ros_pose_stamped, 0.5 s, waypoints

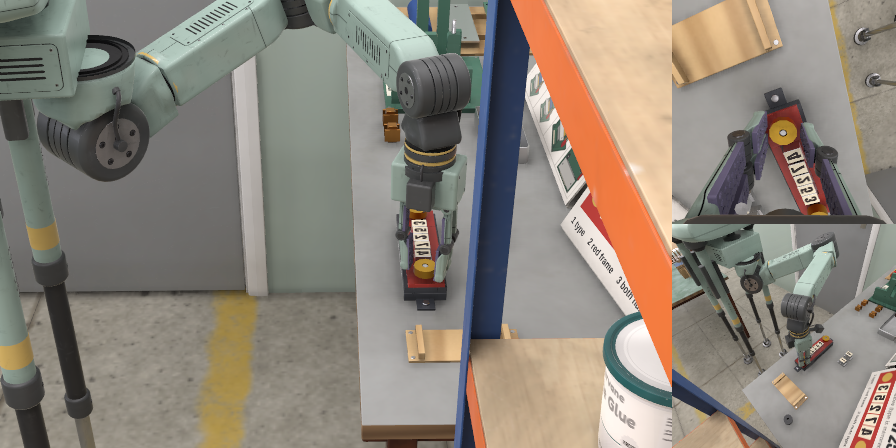R 646 -145 836, 0 0 -100, -90 44 0, 35. Camera 421 -1228 1601, 8 84 -54, 99 -10 -1
pose: {position: {x: 0.6459, y: -0.1445, z: 0.8365}, orientation: {x: -0.531, y: 0.848, z: 0.000, w: 0.000}}
gripper: {position: 0.0354}

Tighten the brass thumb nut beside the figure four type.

pose: {position: {x: 0.6459, y: -0.1445, z: 0.8365}, orientation: {x: -0.530, y: 0.848, z: 0.000, w: 0.000}}
gripper: {position: 0.0164}
